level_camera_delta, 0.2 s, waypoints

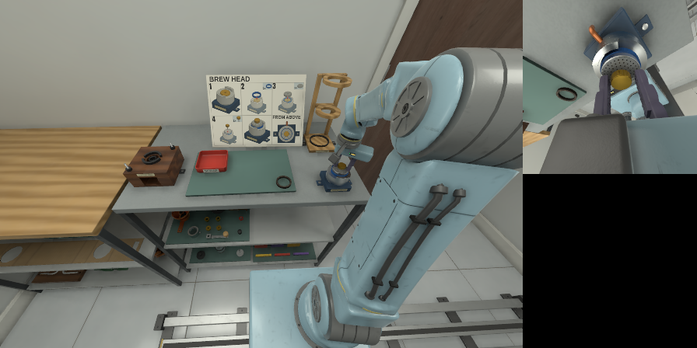R 266 419 439, -1 100 0, 88 1 -47, 32. Base. Camera 516, 0 73 68, 100 0 0

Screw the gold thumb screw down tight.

R499499493500449499500 B500500500
